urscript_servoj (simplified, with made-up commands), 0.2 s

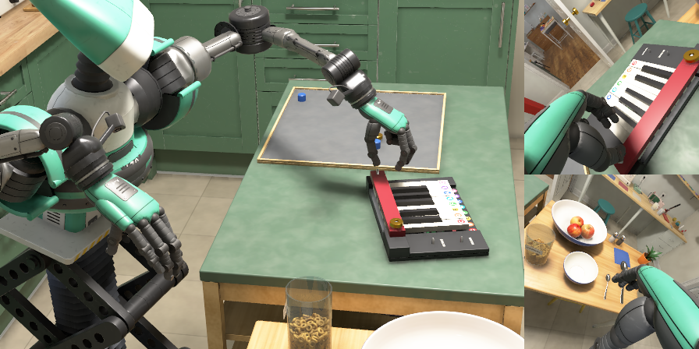R joints 61 112 -22 132 -79 69 -146, 403 -332 219, 1 0 -100, 100 1 1, 96, tips 15 -12 123, 21 106 124, 4 106 125, -13 107 122, -28 104 102. L joints 135 78 -121 113 71 -61 46, 547 340 91, 1 0 -100, -99 -10 -1, 33, tips 15 -23 124, 24 -71 125, 6 -71 125, -10 -40 66, -21 -39 59. Torso joints 180. Base. Camera 1086 -1215 915, -42 78 -46, 89 45 -4
right: servoj([1.0687, 1.9476, -0.3858, 2.3070, -1.3845, 1.2060, -2.5565])
right: rq_move(0)
right: set_thumb([0.015, -0.012, 0.123])
right: set_index([0.021, 0.106, 0.124])
right: set_middle([0.004, 0.106, 0.125])
right: set_ring([-0.013, 0.107, 0.122])
right: set_little([-0.028, 0.104, 0.102])
left: servoj([2.3639, 1.3623, -2.1129, 1.9775, 1.2357, -1.0593, 0.8077])
left: rq_move(168)
left: set_thumb([0.015, -0.023, 0.124])
left: set_index([0.024, -0.071, 0.125])
left: set_middle([0.006, -0.071, 0.125])
left: set_ring([-0.010, -0.040, 0.066])
left: set_little([-0.021, -0.039, 0.059])
set_torso([0.180])
set_base([0.000, 0.000, 0.0000])

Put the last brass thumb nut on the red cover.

right: servoj([1.0667, 1.9463, -0.3850, 2.3071, -1.3865, 1.2062, -2.5556])
left: servoj([2.3729, 1.5292, -2.0827, 2.0027, 1.1841, -1.1424, 0.7742])
left: set_thumb([0.015, -0.024, 0.124])
set_base([0.000, 0.000, -0.0001])
